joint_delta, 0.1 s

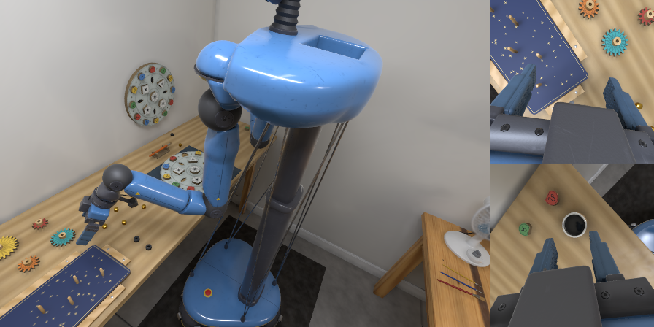R joints 55 6 120 -18 -113 63, 257 -578 182, -12 -33 -94, -81 58 -10, 45. L joints 44 -7 133 -1 -94 1, 356 488 187, 36 38 -85, 72 -70 0, 94. Torso joints 774. Base. Camera -219 734 880, 29 -74 -61, -87 -46 15

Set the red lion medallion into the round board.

R572570368586512641500 B500500500
